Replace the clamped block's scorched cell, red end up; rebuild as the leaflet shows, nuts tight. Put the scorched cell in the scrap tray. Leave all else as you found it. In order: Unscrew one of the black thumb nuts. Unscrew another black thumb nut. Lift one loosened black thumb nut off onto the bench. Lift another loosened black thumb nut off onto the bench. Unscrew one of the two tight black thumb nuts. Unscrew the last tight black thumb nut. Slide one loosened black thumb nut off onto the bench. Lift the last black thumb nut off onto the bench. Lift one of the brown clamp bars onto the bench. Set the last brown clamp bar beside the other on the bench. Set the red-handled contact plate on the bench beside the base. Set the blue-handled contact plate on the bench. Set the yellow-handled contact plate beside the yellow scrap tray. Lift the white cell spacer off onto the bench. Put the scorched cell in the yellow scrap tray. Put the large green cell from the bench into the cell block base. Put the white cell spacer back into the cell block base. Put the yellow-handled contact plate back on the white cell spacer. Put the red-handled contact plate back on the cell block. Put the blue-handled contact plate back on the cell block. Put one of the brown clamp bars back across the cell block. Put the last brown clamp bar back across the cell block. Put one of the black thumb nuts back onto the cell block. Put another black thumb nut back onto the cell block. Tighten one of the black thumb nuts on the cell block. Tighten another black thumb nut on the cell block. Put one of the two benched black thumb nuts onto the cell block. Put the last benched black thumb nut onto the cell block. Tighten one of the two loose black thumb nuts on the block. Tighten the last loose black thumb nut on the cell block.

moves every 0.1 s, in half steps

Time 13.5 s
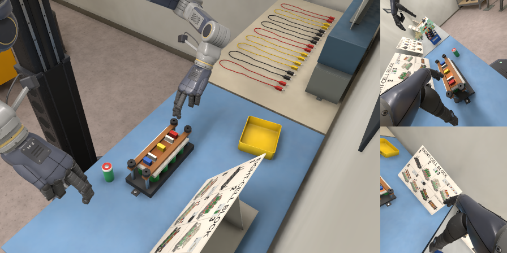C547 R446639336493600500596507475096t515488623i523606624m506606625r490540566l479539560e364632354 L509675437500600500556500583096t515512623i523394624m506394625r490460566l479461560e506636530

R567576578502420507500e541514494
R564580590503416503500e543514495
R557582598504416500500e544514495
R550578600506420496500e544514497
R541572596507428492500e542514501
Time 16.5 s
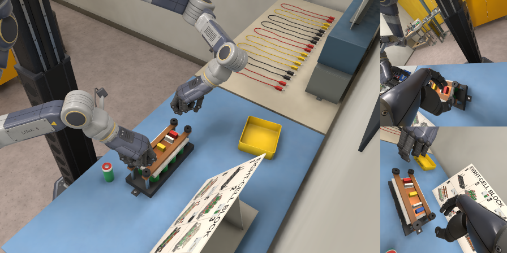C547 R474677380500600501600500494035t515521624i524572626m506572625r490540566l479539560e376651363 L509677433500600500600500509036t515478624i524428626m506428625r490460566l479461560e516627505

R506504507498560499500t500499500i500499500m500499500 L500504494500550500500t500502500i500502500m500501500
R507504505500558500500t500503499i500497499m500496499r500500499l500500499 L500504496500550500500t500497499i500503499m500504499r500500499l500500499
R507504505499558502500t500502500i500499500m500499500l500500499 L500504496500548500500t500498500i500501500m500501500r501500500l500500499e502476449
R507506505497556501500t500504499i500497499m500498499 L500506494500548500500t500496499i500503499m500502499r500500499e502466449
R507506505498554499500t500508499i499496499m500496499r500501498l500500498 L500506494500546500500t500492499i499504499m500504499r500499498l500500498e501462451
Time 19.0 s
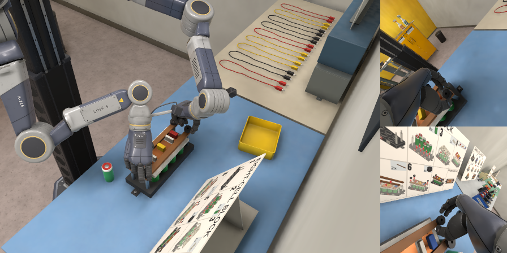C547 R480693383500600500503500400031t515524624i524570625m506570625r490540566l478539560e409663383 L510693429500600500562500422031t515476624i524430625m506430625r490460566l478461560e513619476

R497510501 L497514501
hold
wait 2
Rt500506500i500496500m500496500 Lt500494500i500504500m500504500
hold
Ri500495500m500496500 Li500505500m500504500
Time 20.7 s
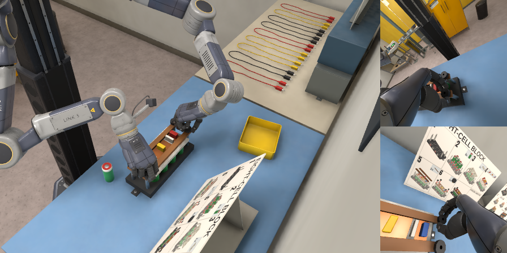C547 R480694383500600500571500430017t516531624i523562625m506563625r490540562l479539556e388663377 L510694429501600500598499482018t514470624i524437626m506437625r490460562l479460555e515625490

R499496497501396498500t500517495r500500497l500500498 L497498501498402499500t503485496m500506498r500500497l500500498
R499496497501398498500 L497498501498406499500t503483495i498509497m500507497l500500498e493526598
R501496498500402500500r500501497l500500498 L497498501497408501500t503485495i498508497m500506497r500499497l500500498
R501496498502408501500 L497498501499412502500t503487496i499507497m500505498l500499498e481520585
R503496499503414499500 L497498501500418500500i499507498
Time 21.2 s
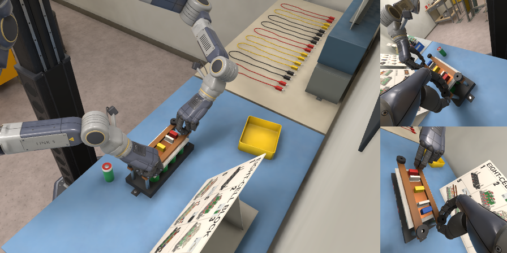C547 R479694383499600499599501517017t516530624i523562625m506563625r490541558l479539553e380641355 L510694429500600500576500565018t515470624i524437625m506438625r490459558l479460552e513632516

R503496499501418498500r499501498l500501499 L497498501500422500500r499499499
R500496500501418498500 L497498501498422499500l500499499e479506556
R502496501501416498500 L497498501498422499500r500499499
R502496501500416500500r500502499l500501499 L499498502500424500500t503485495i498508497r500499499
R502496501502418501500 L499498502499422502500t503482495i498510497m499507497
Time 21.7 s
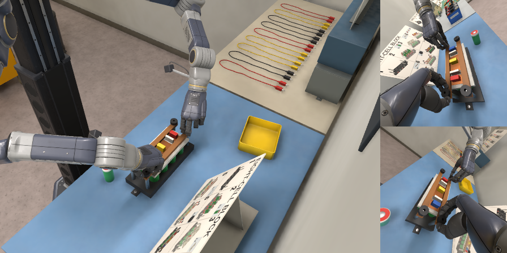C547 R479694383500600499558501582017t516530624i523562625m506563625r490542556l478540552e391632350 L510694429501600500512500599018t515470624i524437626m506437625r490458556l478458551e507634531

R502496501502416501500 L499498502499422502500r500499499
R501496503500412500500e591482508 L499498502500418500500
R501496503500406500500 L499500502501412498500
R499496502500402500500e605470522 L499500502501406498500
R499496502499398502500 L499500504500402500500
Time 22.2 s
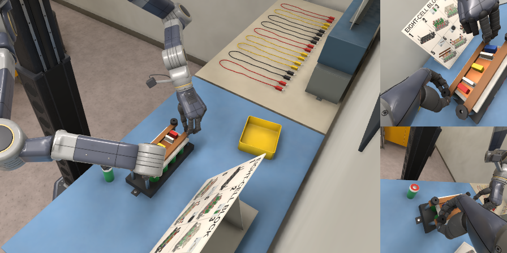C547 R479694383501600500476500597017t516530624i523562625m506563625r490543556l478541551e415628352 L510694429500600500437500578017t515469624i524437626m505438625r490457556l478458551e495651528

R501498503499396502500e602470542 L499500504500400500500
R499498502500394500500 L497500503503400499500
R499498502498392499500t499517495i499492498m499492496l500501500e576470543 L497500501503400499500e484526396
R499498502497392501500 L499500502503398499500
R499498502499412502500 L499500502503416499500
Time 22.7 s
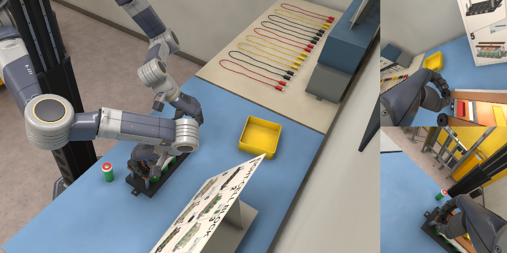C547 R480694383501600500405501532017t515530624i524562625m506563625r490543556l478542551e436620363 L510694428500600499400500495017t515470624i524437626m505438625r490457556l478458551e486663504

R499498502499452502500 L499500502502454501500
R499498504498484499500 L499500504502482501500
R499498504498496499500 L499500504
Lt504484495i498509497m500505498
Lt503487496i499508497m500504498
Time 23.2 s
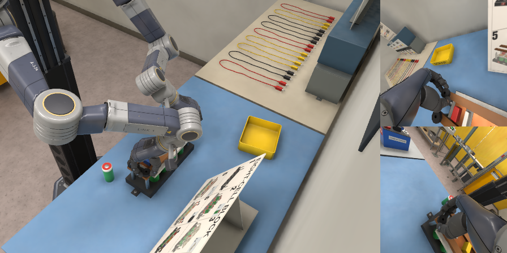C547 R480694383500600500401500510017t515530624i524562625m505563625r490543556l478542551e439619365 L510694428500600499404500473017t515470624i524437626m505438625r490457556l478458551e486662498

hold
hold
hold
R497498503
L499502504e508496501
Re506494502
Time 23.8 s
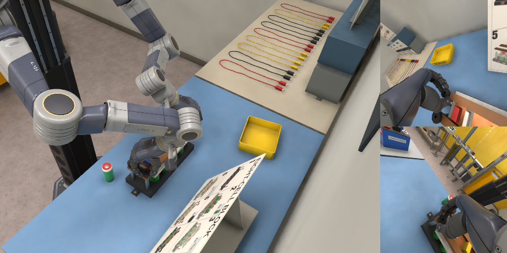C547 R480694383500600500401500511017t515530624i524561625m505563625r490543556l478542551e438619364 L510694429500600500404500474017t516470624i525437625m505438624r490457556l478458551e486662498

R499498504 L499500502t502486496i498508498
Lt502484495i498509497
Rt499514496i499494498m500493497 Lt502486496i498508498
Rt500505499i500498499m500497499 Lt501495499i500503499m500502500
R499498504500502500500t500499500i500501500m500501500 L499500504500502500500t500501500i500499500m500499500
R499498504500506500500t500498500i500502500m500502500 L499500504500506500500t500502500i500498500m500498500
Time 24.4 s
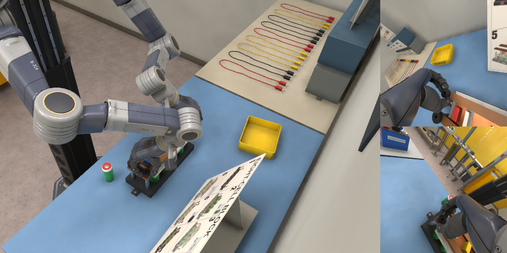C547 R480694383500600499401500512020t515529625i524563625m505564625r490543556l478542551e439618365 L510694429500600500403500475020t515471624i525436625m505437625r490457556l478458551e487662498

R499498504500514500500t500497500i500503500m500503500 L497500503500514500500t500503500i500497500m500497500
R499498504500550500500t500496500i500504500m500504500 L497500503500550500500t500504500i500496500m500496500
R497498501501592498500t500496500i500506500m500504500r500499502l500500502e462520475 L499500504500592500500t500504500i500496500m500496500r500502503l500501501e499500589
R497498501501610498500i500505500r500498506l501498505 L499498504500610500500m501496500r500502506l501502505e511484609
R497498501500612500500i500503500m501502500r500499504l501497505 L499496502500614500500i499498500m501497501r500501505l500501504
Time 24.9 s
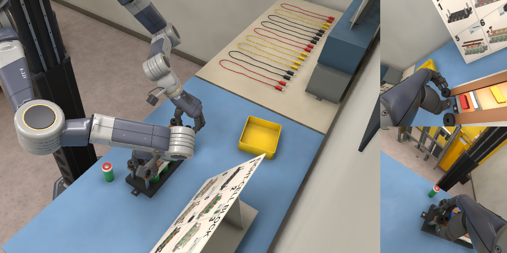C547 R480693383500600499432501573030t515524625i524570625m505569625r490541560l478541554e431622359 L510694429500600501410500543030t515476624i524431625m506432625r490459560l479460554e487661515

R497498501502612501500r500497504l501498505e413532459 L500496500500614500500r500500503l500501503e543442597
R498498499501610498500r500498504l500500503 L500496500498610499500r500500502l500500502
R498498499501600498500l500500502e402528472 L500498500499600502500r500500502
R497498501501592498500l500500502 L500498500499592502500r500500502l500500502
R497498501500586500500r500501502e415520487 L501496498497586501500r500500502
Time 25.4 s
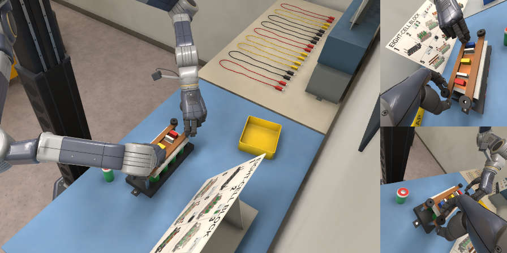C547 R480693383500600499521501598031t515524625i524570625m506570625r490539564l478539559e405630351 L510694429501600501484499599031t515476624i524430625m506430625r490459563l478460557e502641532

R497498501500580500500l501500501 L501496498497580501500r500500502l500500502
R497500503501580498500e429512497 L498496499499580502500r500500502
R499500502501584498500 L498496499500582500500
R497498501500584500500 L496496499498586499500l501500501
R497496501502584501500e451526516 L496498500499586502500
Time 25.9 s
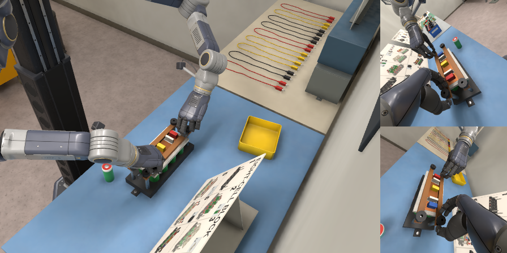C547 R480693383500600499579501561031t515524625i524570625m506570625r490540566l479539560e386633350 L510694429501600500551499586031t515476624i524430625m506430625r490459565l478460559e511631524

R499498502500584500500e460550532 L498498499499586502500l501501501
R500500500500584500500 L500498500500586500500
R498500499500586500500 L499498502500588500500
R496500500498594499500 L499500502500592500500e512476400
R496502500498604499500 L499500502501602498500
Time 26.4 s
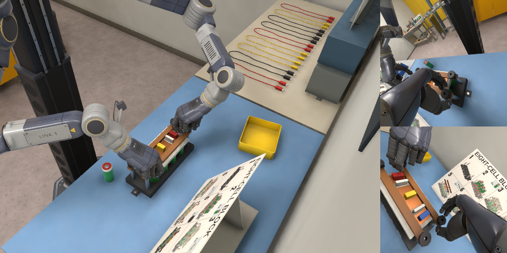C547 R480693383501600500596499473031t515524625i524570625m506570625r490540566l479539560e379651363 L510694429500600500600500509031t515476624i524430625m506430625r490459566l479461560e516627501

R495502502499608502500 L499500502501608498500
R494502504499610502500e575562579 L499500502501608498500e487470397
R497504503499610502500 L499500502501608498500
R497504501499610504500e605512539 L499500502501608498500e481472425
R497504501499596504500 L499500502502594501500
